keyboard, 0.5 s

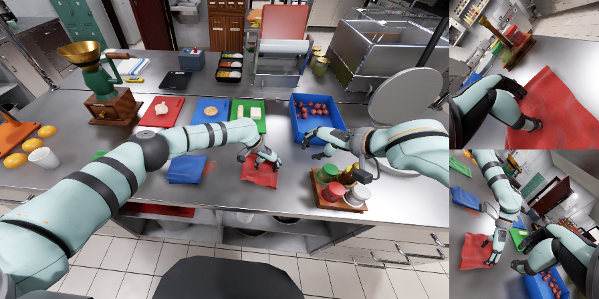R 231 364 301, -14 97 22, -51 -26 82, 23, tips 13 22 104, 18 57 106, 3 57 105. L 153 551 370, 0 100 -1, -99 1 14, 52, tips 13 -7 105, 17 -72 105, 3 -71 105. Base. Head 6 46. Camera 1426, -1 76 65, 100 1 0

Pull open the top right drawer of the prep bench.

L> x26 thumb 0 -16 -2 index 0 13 -1 middle 0 10 -2
